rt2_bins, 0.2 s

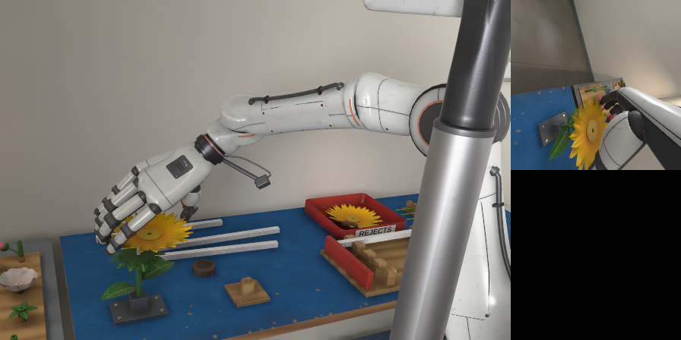R 404 518 185, 34 37 -87, -75 66 -1, 136, tips 21 -25 169, 30 163 168, 6 163 169, -18 159 167, -40 154 142. Base. Camera -491 361 659, 94 -4 -35, -2 -100 8

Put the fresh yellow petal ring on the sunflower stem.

0 124 140 125 128 129 129 1 128 128 128 128 128 128 128 128 128 128 128 128 128 128 128 128 128 128
